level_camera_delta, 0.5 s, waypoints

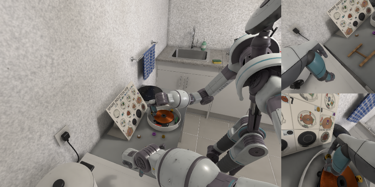R 67 872 990, -2 100 0, -26 -1 97, 8, tips 23 37 133, 26 76 135, 9 54 83. L -66 747 433, -1 100 0, 77 1 -63, 50, tips 21 -10 153, 21 -106 155, 8 -54 93. Base. Camera 1702, -2 56 83, 100 4 0

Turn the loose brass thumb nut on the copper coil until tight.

R499500501501501499501t500499500i500501500m500500500 L500500500500500500499t500500500i500500500m500500499 B500500500
